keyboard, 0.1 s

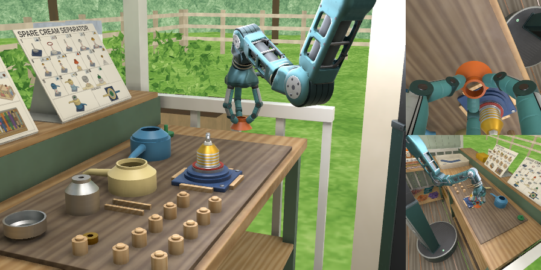R 110 335 1462, 0 100 0, 13 0 -99, 27, tips 0 -21 152, 20 12 152, -18 10 152. Base. Camera 491, 0 26 97, 100 0 0

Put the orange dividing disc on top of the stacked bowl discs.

> a12 r7 s18 q2 x15
